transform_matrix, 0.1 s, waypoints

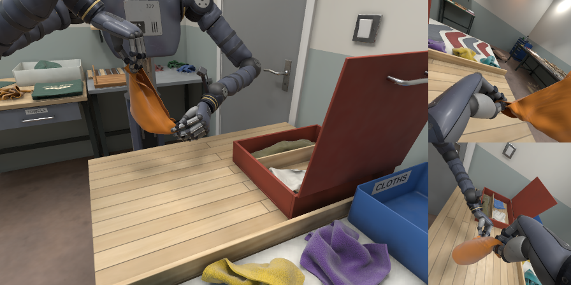R 451 -100 1166, -6 11 -99, 30 95 9, 0, tips 15 42 124, 22 51 126, 5 49 127, -13 47 122, -28 49 109. L 472 -6 976, 1 -92 -39, -100 -1 0, 0, tips 16 -42 124, 22 -51 126, 4 -46 125, -12 -47 121, -28 -49 109. Base. Camera 1165 -195 1304, -81 37 -46, 41 91 1
right matrix: -0.951 0.304 -0.061 0.451 0.297 0.949 0.109 -0.100 0.091 0.085 -0.992 1.166; gripper: 0.000; thumb: 0.015 0.042 0.124; index: 0.022 0.051 0.126; middle: 0.005 0.049 0.127; ring: -0.013 0.047 0.122; little: -0.028 0.049 0.109
left matrix: 0.006 -1.000 0.012 0.472 -0.392 -0.014 -0.920 -0.006 0.920 0.001 -0.392 0.976; gripper: 0.000; thumb: 0.016 -0.042 0.124; index: 0.022 -0.051 0.126; middle: 0.004 -0.046 0.125; ring: -0.012 -0.047 0.121; little: -0.028 -0.049 0.109
base: 0.000 0.000 0.000

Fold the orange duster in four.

right matrix: -0.929 0.364 -0.059 0.451 0.357 0.928 0.109 -0.104 0.095 0.081 -0.992 1.163; thumb: 0.020 0.076 0.105; index: 0.018 0.030 0.116; middle: 0.005 0.037 0.120; ring: -0.013 0.048 0.122
left matrix: 0.003 -1.000 0.012 0.471 -0.450 -0.012 -0.893 0.001 0.893 -0.003 -0.450 0.981; thumb: 0.020 -0.078 0.104; index: 0.019 -0.028 0.115; middle: 0.005 -0.037 0.120; little: -0.028 -0.050 0.109
